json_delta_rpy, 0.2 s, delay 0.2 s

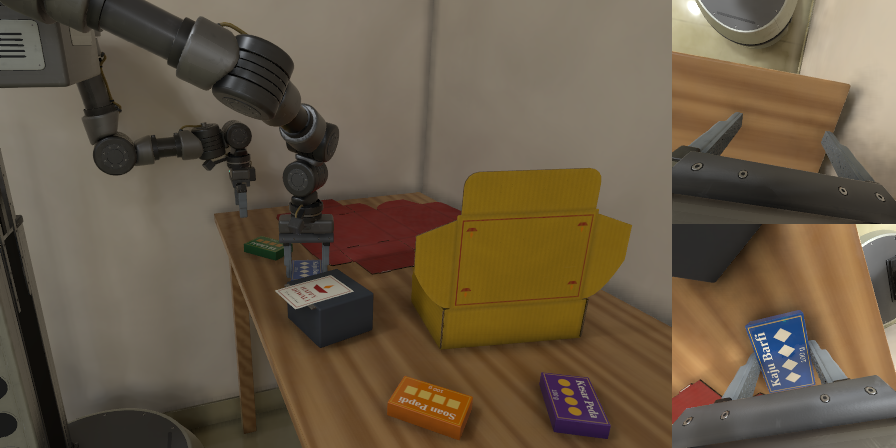R 522 -142 23, -1 0 -100, -97 23 1, 64. L 433 301 38, 0 0 -100, 0 100 0, 110. Base. Camera 307 -1082 475, 27 90 -34, 96 -28 0

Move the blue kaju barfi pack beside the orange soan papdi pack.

{"right": {"position": {"x": -0.2, "y": -0.5, "z": 5.2}, "grip": 0.54}}
